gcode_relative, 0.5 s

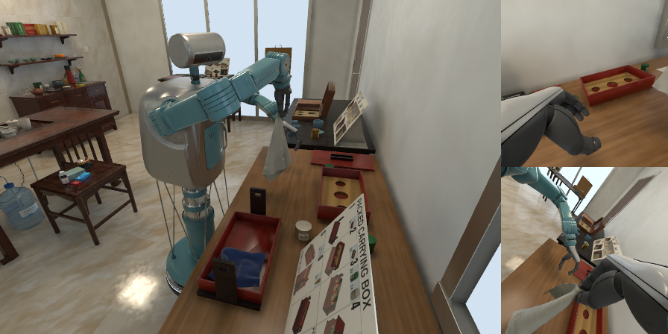R 442 -8 374, -1 0 -100, 21 98 0, 0, tips 13 39 125, 21 46 124, 5 48 125. L 457 195 141, 4 -51 -86, -100 -8 0, 45, tips 15 -17 124, 21 -77 126, 4 -77 126. Base. Camera 592 -1000 664, -24 85 -47, 96 26 -3

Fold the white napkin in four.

T1 G91 G1 X1.8 Y1.7 Z-5.0 A0.1 B0.3 C-30.2 S0.0
T2 G91 G1 X0.7 Y1.2 Z0.6 A0.0 B0.0 C0.0 S45.2
